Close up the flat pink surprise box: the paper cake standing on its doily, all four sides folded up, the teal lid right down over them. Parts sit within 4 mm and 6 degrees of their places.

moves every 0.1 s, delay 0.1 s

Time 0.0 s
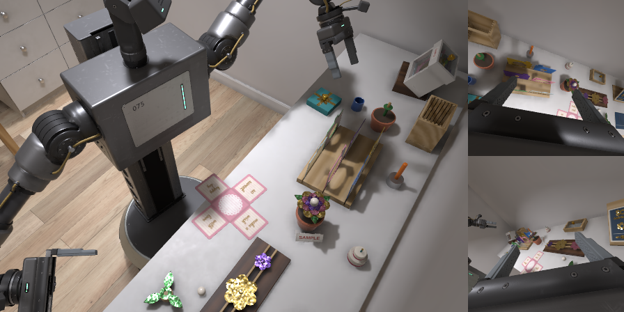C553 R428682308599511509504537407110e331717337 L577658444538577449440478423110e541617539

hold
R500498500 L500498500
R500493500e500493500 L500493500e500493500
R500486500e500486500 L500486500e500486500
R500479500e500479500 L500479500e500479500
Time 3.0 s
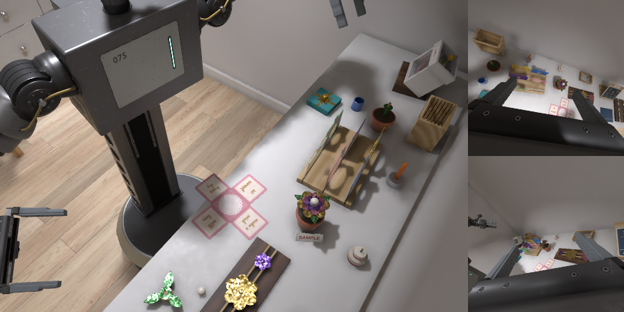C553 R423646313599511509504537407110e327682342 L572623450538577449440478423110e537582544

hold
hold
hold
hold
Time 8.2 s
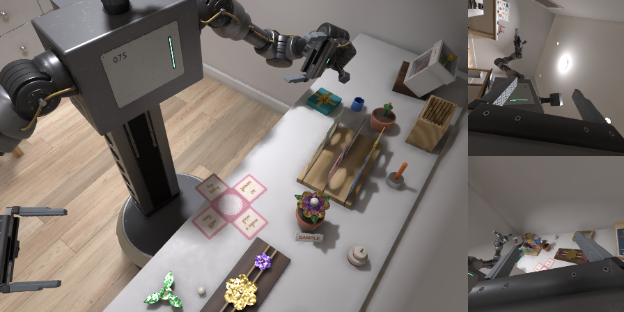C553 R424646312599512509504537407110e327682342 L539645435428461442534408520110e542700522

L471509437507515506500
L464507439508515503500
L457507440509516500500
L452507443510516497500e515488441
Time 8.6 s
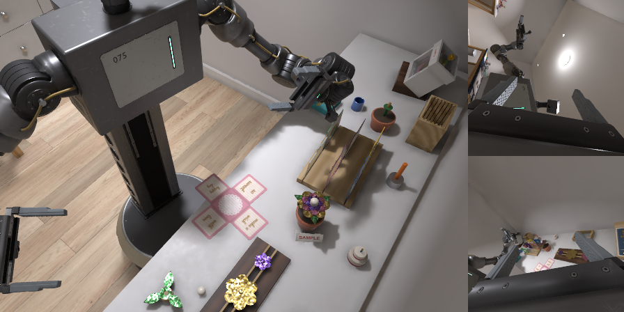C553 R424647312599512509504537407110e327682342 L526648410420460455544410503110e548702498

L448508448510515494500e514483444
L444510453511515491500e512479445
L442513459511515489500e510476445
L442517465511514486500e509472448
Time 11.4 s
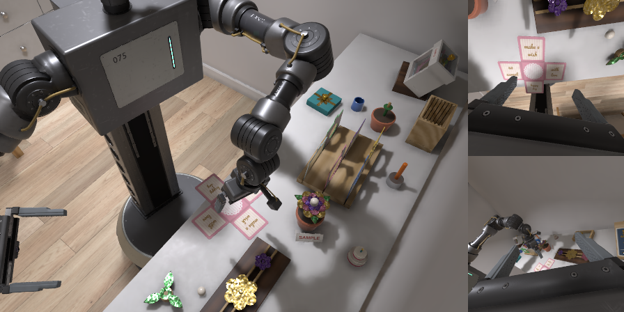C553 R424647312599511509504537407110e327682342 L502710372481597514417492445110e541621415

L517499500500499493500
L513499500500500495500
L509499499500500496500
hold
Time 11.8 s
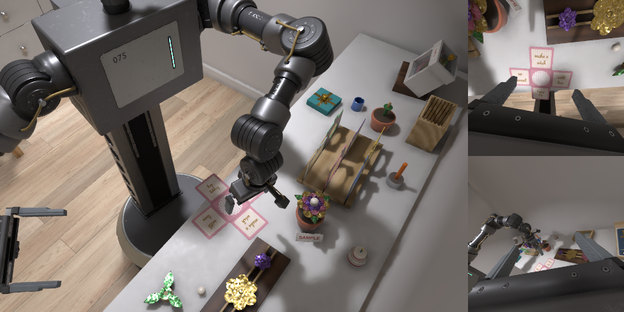C553 R424647312599511509504537407110e327682342 L508710372489598514417499444110e539618414

hold
hold
L500500501
hold
hold
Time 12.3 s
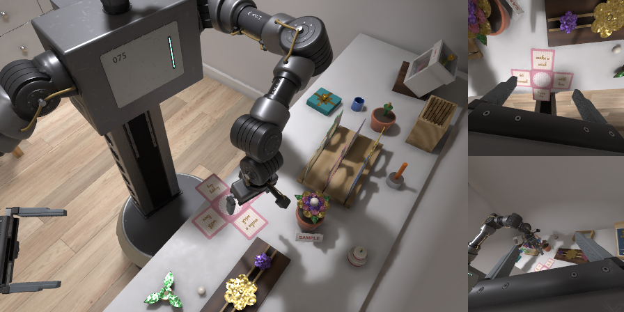C553 R424647312599511509504537407110e327682342 L509710371491599514417500444110e539617414

hold
R509511510497497503490 L501518500500500500490
R518524521494494506500 L501537499
R527537530491492508500 L502556499
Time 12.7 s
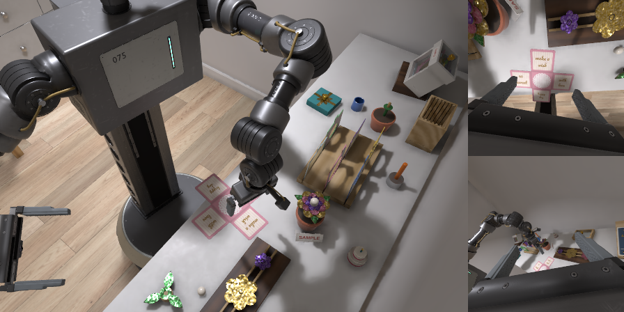C553 R426649314598514511505535406106e327682342 L509714371490599514417500444105e539619413

R531544534490490508500 L503563499e494541491
R531548536490489508500 L502559500500500500500
R530551537490488509500 L501548499
R528552536490488509500e519512491 L500533500
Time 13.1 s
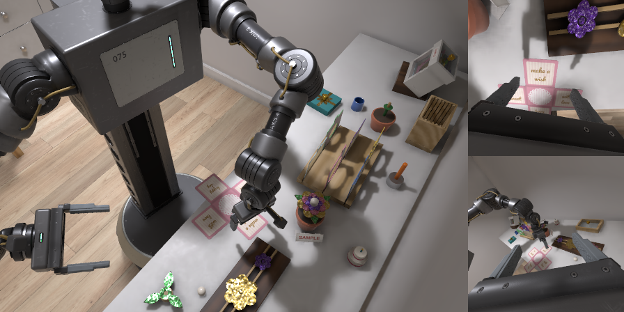C553 R438667328594527521515523404100e330683341 L510737371490598515417500444100e536634410

R528551534490489508500 L501518500
R528552533491489507500 L501507500
R528554534491488507500
R527553534491488507500e531517494
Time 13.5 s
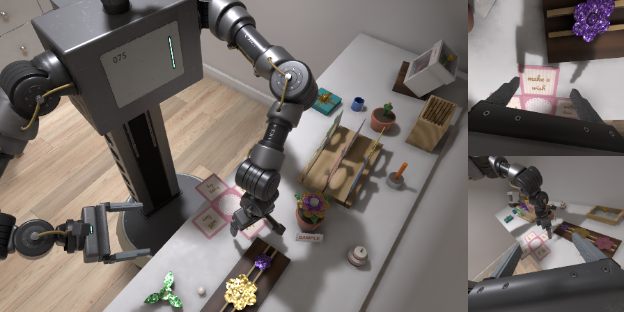C553 R450688341586540531528513405100e339689338 L510744371490598515417500444100e535642409

R526552532492488507500e531515494
R526553532492488507500e533515496
R527552532493488506500e535514497
R526551531493487506500e538516500 L500500500
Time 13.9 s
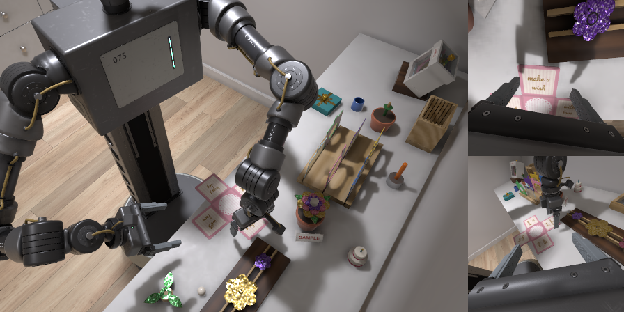C553 R461709354576552540544506410100e352696337 L510744371490598514417500444100e535642409

R526551532493487506500e539513498
R527551533493487506500e542514501
R526549532493487505500e544516506
R523541528494488504500e540513507
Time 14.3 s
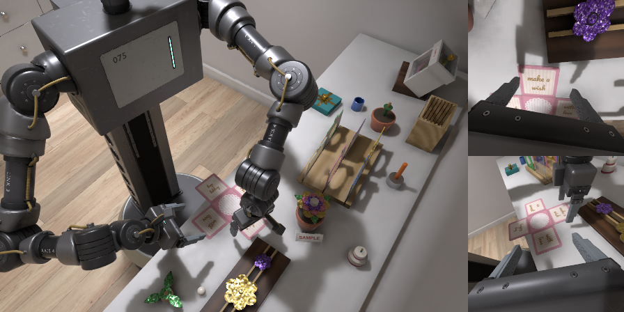C553 R472730367563561548559502419100e367702336 L510744371490598514417500444100e535642409

R518532522495490504500e531504500
R511520514497494503500e520499497
R506512508498497502500
R503505504
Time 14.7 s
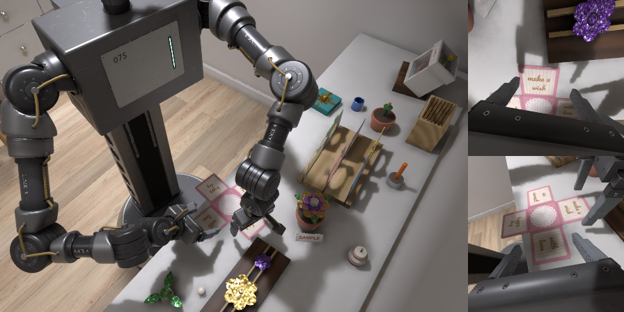C553 R478742375554566551568500427100e381705337 L510744371490598514417500444100e535642409

R501501501500499500500
R500500500
hold
hold
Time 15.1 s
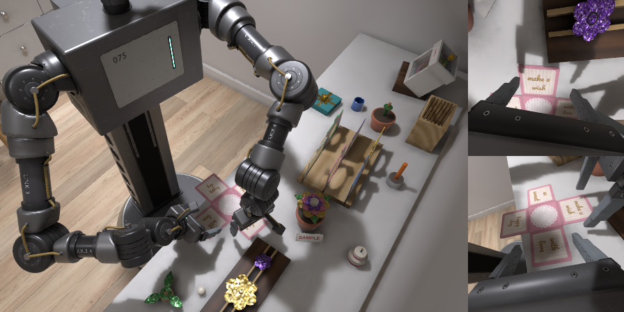C553 R479743376553567552570500428100e382705337 L510744371490598515417500444100e535642409

hold
R500510499
R500520498500501500496
R499521498
R500512499
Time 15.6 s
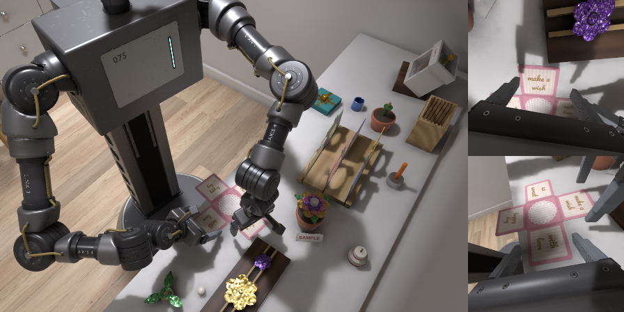C553 R479748375554567552569501428099e382707339 L510744371490598514417500444100e535642409

R500505500
hold
R500504501499500501485
hold
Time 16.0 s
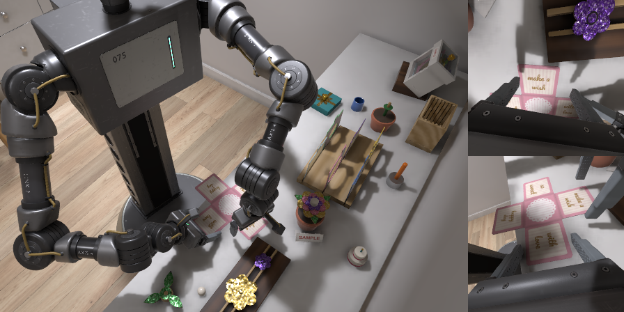C553 R479749375554566552569500428090e381707340 L510744371490598514417500444100e535642409

hold
R500504500500500500500
R499503501500501500500
R498502502500503500500
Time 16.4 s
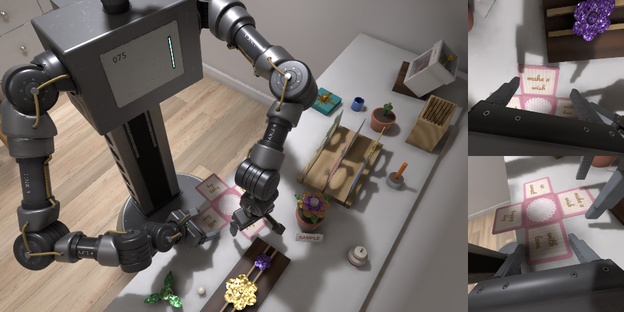C553 R479749375554566552569500428086e381707340 L510744371490598514417500444100e535642409

R496502505499507501500
R494502507499510501500
R493502508499511501500
R494503507500509500500
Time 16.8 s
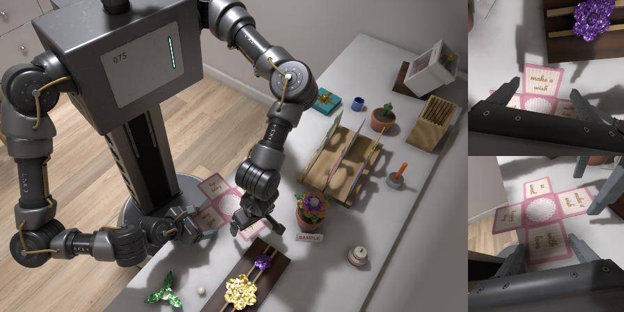C553 R478749377559567546561500421086e377709342 L510744371490598515417500444100e535642409

R497503504500506500500
hold
hold
L502511501500499500500
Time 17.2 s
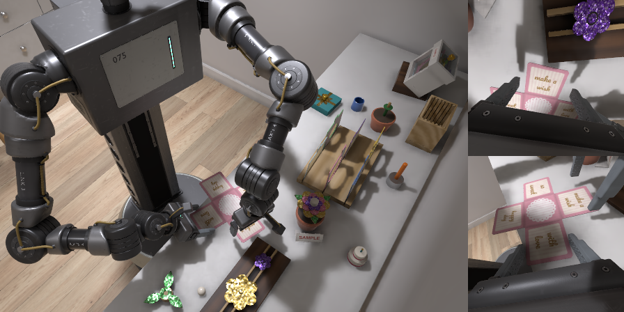C553 R476749378562566542556500417086e372711345 L510744371490598514417500444100e535642409

L503521501500498500496
L502521501
L501513500
hold
